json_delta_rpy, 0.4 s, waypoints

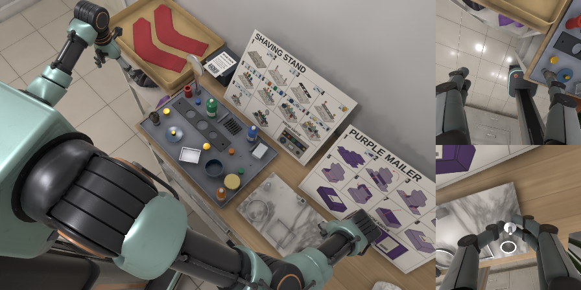R 321 -643 66, 0 0 -100, -52 -86 0, 8, tips 0 -13 145, 12 13 146, -12 12 145. L 491 230 189, 0 0 -100, 0 -100 0, 126, tips 0 75 145, 12 -74 147, -12 -74 147. Base. Camera 62 -400 1032, 36 20 -91, 47 -88 0

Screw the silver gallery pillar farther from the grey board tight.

{"right": {"position": {"x": 1.9, "y": -1.8, "z": 0.4}, "rotation": {"roll": 0.1, "pitch": 0.2, "yaw": -53.0}, "grip": 0.00, "thumb": {"thumb_x": 0.0, "thumb_y": 24.4, "thumb_z": -12.8}, "index": {"index_x": 0.0, "index_y": -21.0, "index_z": -10.0}, "middle": {"middle_x": 0.0, "middle_y": -18.0, "middle_z": -7.8}}, "left": {"position": {"x": -0.2, "y": 0.2, "z": 0.1}, "rotation": {"roll": -0.1, "pitch": -0.1, "yaw": 0.0}}, "base": {"forward": -0.1, "left": 0.1, "turn_left": 0.0}}
